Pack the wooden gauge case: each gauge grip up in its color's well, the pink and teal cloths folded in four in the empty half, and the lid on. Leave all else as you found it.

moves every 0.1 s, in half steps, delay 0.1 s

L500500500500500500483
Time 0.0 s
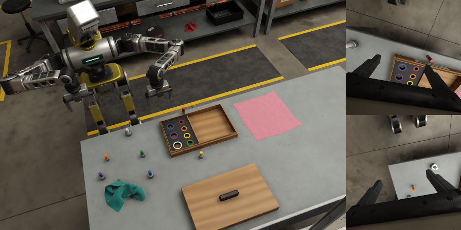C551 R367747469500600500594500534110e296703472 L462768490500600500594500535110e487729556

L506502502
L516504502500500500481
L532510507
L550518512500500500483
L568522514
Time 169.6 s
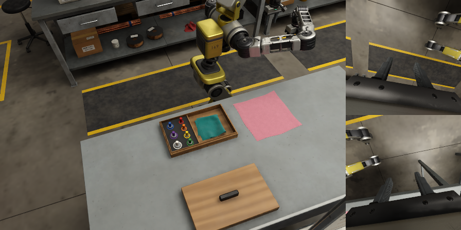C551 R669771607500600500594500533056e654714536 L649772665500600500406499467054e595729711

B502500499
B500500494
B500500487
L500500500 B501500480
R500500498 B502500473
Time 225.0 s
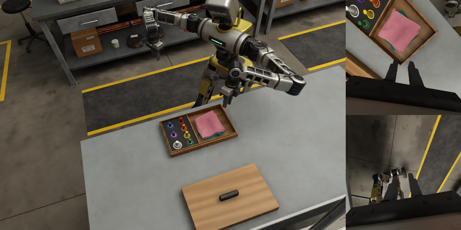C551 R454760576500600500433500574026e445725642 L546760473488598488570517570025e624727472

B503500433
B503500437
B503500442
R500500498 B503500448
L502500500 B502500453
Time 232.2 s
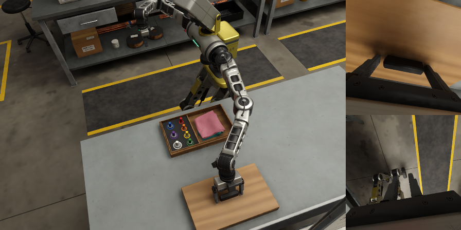C551 R436760610500600500467500594026e456725677 L541793364510595469595500531102e563735448

hold
L498500500500500500490
L498500500500500500490
L498500500500500500490
hold
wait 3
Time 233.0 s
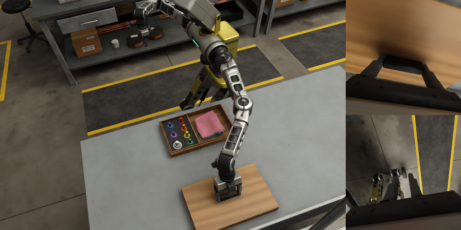C551 R436760610500600500467500594026e456725677 L541793364510595469595500532090e562735448

L500494500
L500488500
L502476500
L502464502
L498450510
L496446516
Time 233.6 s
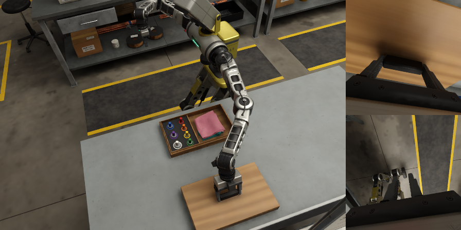C551 R436760610500600500467500594026e456725677 L541790364510595469595500531090e563734448

L491450526
L489458536
L487464544
L485470548
L484478550
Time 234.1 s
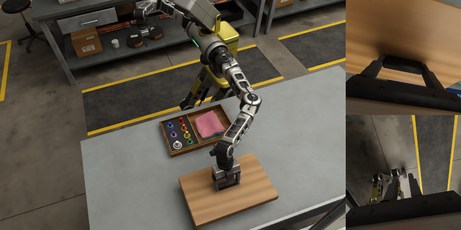C551 R436760610500600500467500594026e455725677 L539778372510594469595500532090e572731450

L484484552
L484490552
L484492552
L487494544
L491494534
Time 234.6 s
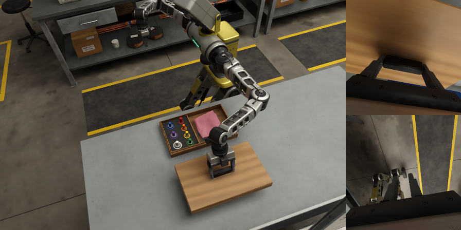C551 R436760610500600500467500594026e455725677 L535775386510594469595500532090e581729453

L493494524
L496494516
hold
hold
hold
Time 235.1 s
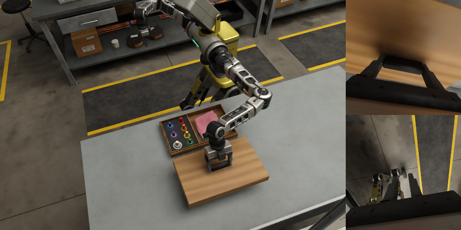C551 R436760610500600500467500594026e456725677 L533774392510595469595500532090e583728454

hold
hold
L500494502
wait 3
L498494506
L496494512
L493496522
L491496532
